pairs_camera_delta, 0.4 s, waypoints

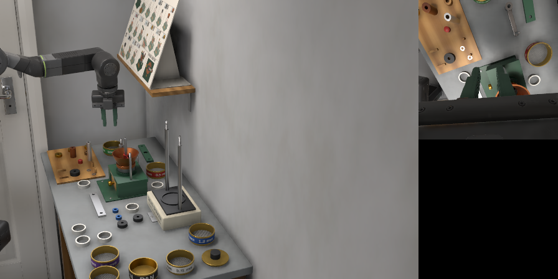R -356 -62 1984, -4 84 54, 99 -3 12, 26. Base. Camera 989, 2 -91 -42

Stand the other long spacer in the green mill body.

position x=-104 y=+36 z=+121 rotation rx=-8.1 ry=+0.3 rz=-1.0 | base forward=+0 left=+0 turn_left=+0.0
